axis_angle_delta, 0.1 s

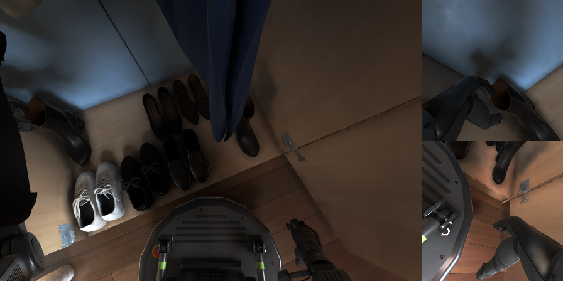R 113 -288 171, -34 -13 -93, 94 1 -34, 96, tips 15 -12 123, 21 104 125, 4 106 125, -13 106 122, -28 102 104. L 530 637 271, 11 20 -97, -91 -37 -18, 43, tips 15 -18 125, 23 -76 125, 6 -76 125, -10 -39 68, -21 -39 60. Base. Head 0 46. Camera 311 1 872, 23 0 -97, 0 -100 0

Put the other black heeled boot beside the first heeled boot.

right position: 0.0 0.0 0.0; rotation: 0.63 -0.76 -0.16 0.1; thumb: 0.0 0.0 0.0; index: 0.0 0.1 0.0; ring: 0.0 0.0 0.0; little: 0.0 0.2 -0.1
left position: 0.0 -0.1 1.6; rotation: -0.75 0.48 -0.46 0.1; gripper: 4.4; thumb: 0.0 0.0 0.0; index: 0.0 0.0 0.0; middle: 0.0 0.0 0.0; ring: 0.0 -0.1 -0.2; little: 0.0 0.0 -0.1
base: 0.0 0.0 0.0
